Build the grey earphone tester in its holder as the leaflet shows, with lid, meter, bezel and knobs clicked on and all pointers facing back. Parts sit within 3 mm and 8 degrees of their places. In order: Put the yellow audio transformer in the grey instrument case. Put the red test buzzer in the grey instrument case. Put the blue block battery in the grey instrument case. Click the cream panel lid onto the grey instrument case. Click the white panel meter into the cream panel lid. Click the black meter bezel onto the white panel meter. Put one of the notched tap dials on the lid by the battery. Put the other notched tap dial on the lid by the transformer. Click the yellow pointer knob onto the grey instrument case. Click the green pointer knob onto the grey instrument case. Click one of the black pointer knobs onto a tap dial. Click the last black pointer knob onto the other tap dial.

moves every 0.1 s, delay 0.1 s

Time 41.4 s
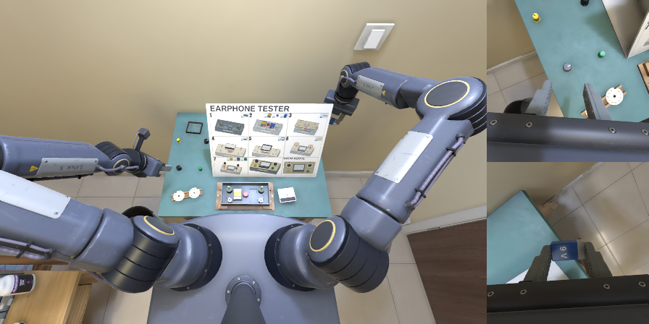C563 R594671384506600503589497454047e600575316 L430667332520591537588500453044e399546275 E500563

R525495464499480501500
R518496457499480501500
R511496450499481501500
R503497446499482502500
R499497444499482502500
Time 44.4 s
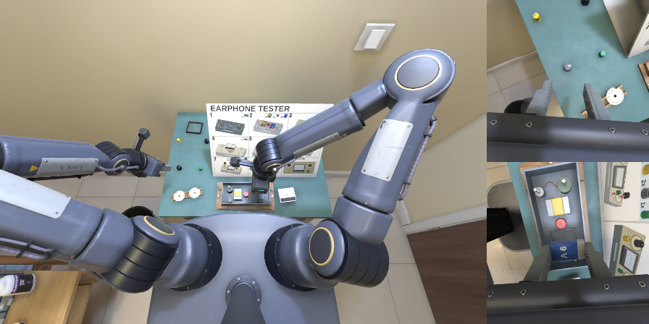C563 R511674314487599500505500600047e580567323 L430667332520591537588500453044e399546275 E500563

hold
hold
hold
R501507498498500502500
R501515497497500505500
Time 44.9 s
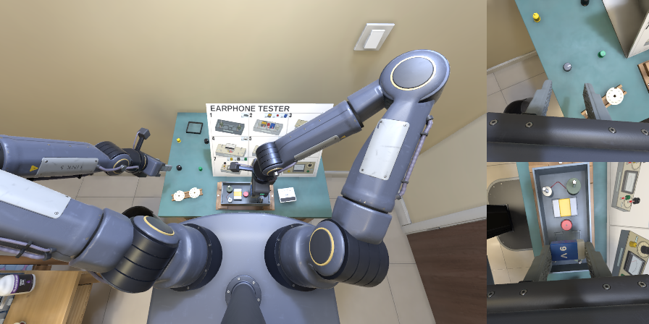C563 R511675312486599500501500600047e579568324 L430667332520591537588500453044e399546275 E500563

R501522497497500506500
R500524498498500505500
R500522499
R501518499e499520508
R501511499
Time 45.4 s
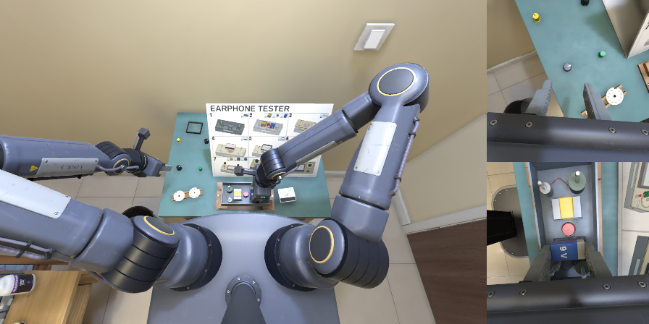C563 R511687311479598496500504600047e581578329 L430667332520591537588500453044e399546275 E500563

R501505499
hold
R500501499
R501500500
R502500501
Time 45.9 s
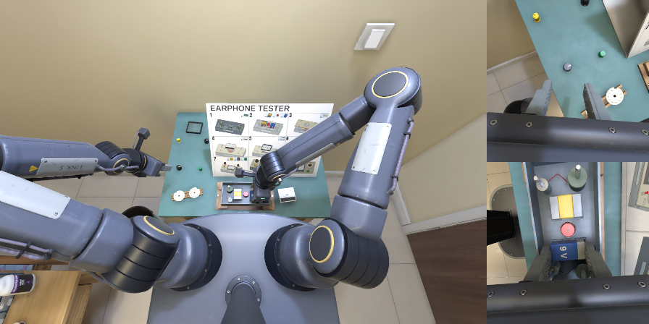C563 R511689311479598496501504600047e581581330 L430667332519591537588500453044e399546275 E500563

R503500502
hold
R502500501501500498500
R502501500502501497500
R502501499502501496500
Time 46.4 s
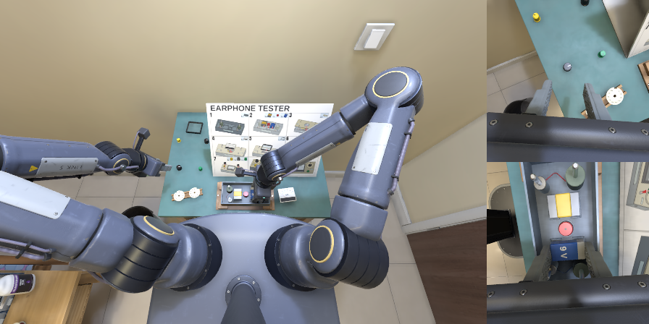C563 R511689312480598496500504600047e581581330 L430667332520591537588500453044e399546275 E500563

R501501499502500496500
R501501499502500495500
R500501498502500496500
hold
hold
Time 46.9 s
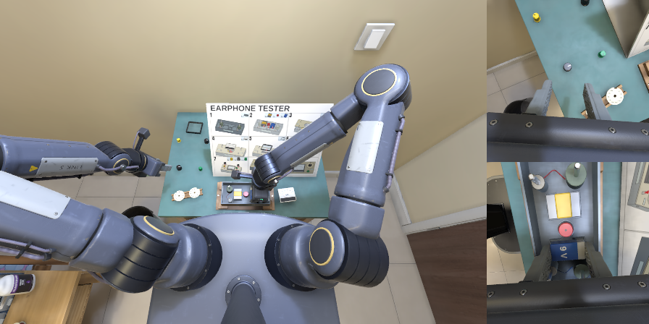C563 R511690312486599500501500600047e576581332 L430667332520591537588500453044e399546275 E500563

hold
R501500499
R501501499500500500510
R501501499500500500506
hold
hold
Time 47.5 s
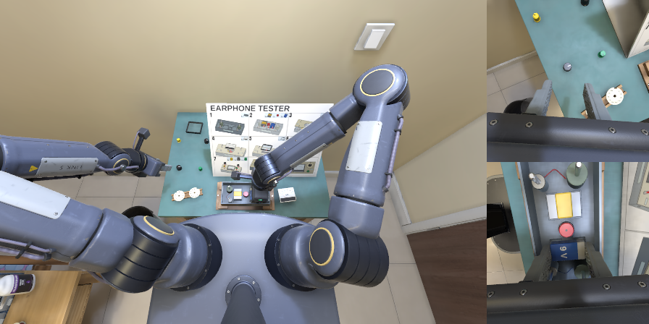C563 R511690312486599500501500600051e575581332 L430667332520591537588500453044e399546275 E500563

R500500499
hold
hold
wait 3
R501487499 L504503489502503498511
R501474499 L509507477504506496531e504497504
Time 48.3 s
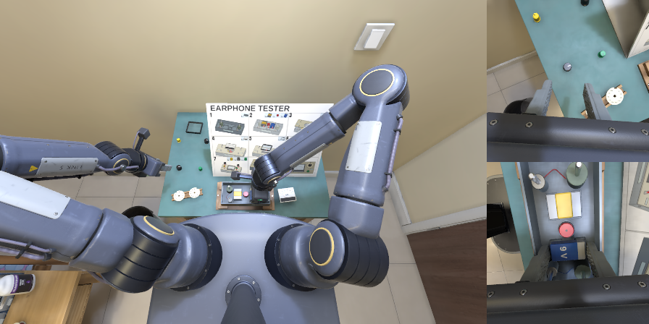C563 R511690312486599500501500600053e575581332 L430667332520591537588500453044e399546275 E500563

R500468499 L513510465505510495500e506497508
R501470499e509476485 L515512461506512494540e499503508
R503471500500501500500e512478483 L515513466507513495540e489512508
R507472500501502501500e516478479 L513512478507512498538
R522477502502507503500e529476470 L507508504504509504500
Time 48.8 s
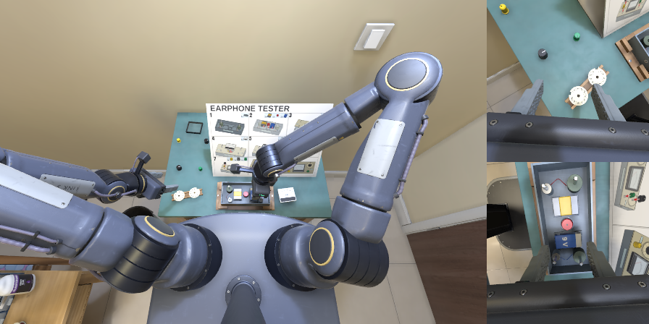C563 R511676312486599500501500600053e579569325 L435672317534585541579498439076e398548277 E500563

R538483504503511505500e543476458 L500503529500506509500
R549487505503514506500e548476447 L496497547498503512500
R552489504503515506500e544476438 L495495553497501512500
R553491505503515507500 L493494555497500513500
R552495505503514508500 L492494554496500513500
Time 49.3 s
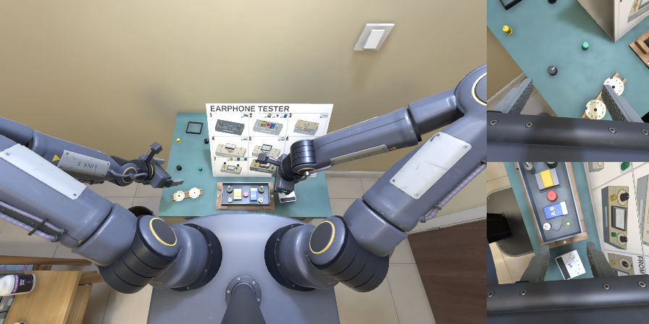C563 R530667314479597508520496598053e598556301 L435674332525589538572509431099e404548289 E500563

R554499505502515508500 L494493557497501513500
R554503505502515508500 L497494557496502513500
R550506506502514508500 L505496554496504513500e529507533
R547507505501513507500 L512498552495506512500e528512534
R538506503501510506500 L523501548494510511500
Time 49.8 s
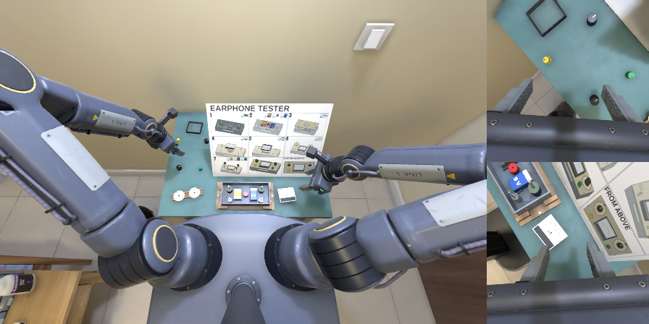C563 R556667317468593519545498589053e612553272 L434671360506595531566519428099e418549304 E500563

R527504501501507504500 L531503543494513509500
R514502500 L539505536493515507500
R505500500 L544507529493516505500
R500499500500500500500 L548508525493517503500
L549508522493518502500
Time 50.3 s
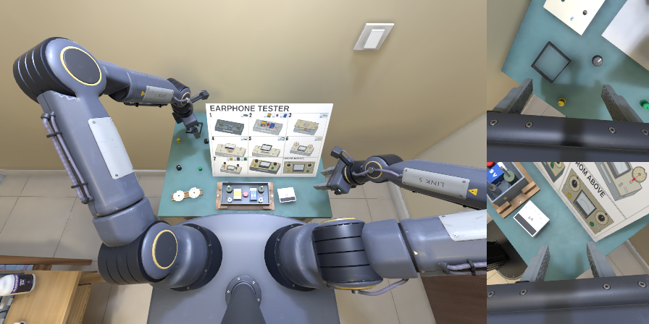C563 R568669318465591523555500584053e619559260 L451674381497598519545518412099e429560321 E500563

L551508522492519501500e527533526
L550508522493518501500
L549507521493517500500
L545507519494516500500
L535506515495513499500
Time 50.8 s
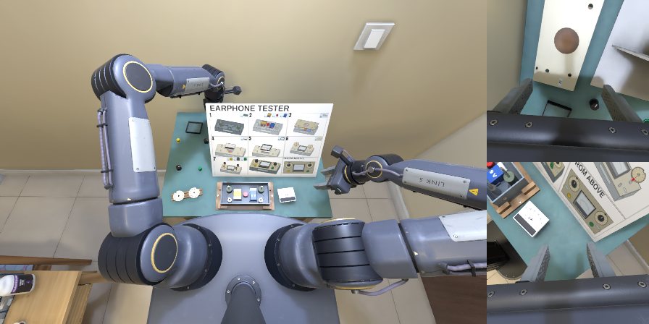C563 R568669318465591523555500584053e619559260 L477678393499600505514506401099e442577333 E500563

L526504511497510499500
L513502506
L504500501500502500500
hold
hold
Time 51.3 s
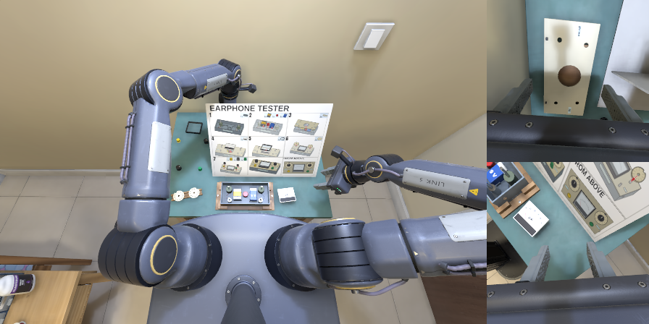C563 R568669318465591523555500584053e619559259 L488680398500600500499500400099e451588337 E500563

hold
hold
L498499500
hold
R498499499 L498499500
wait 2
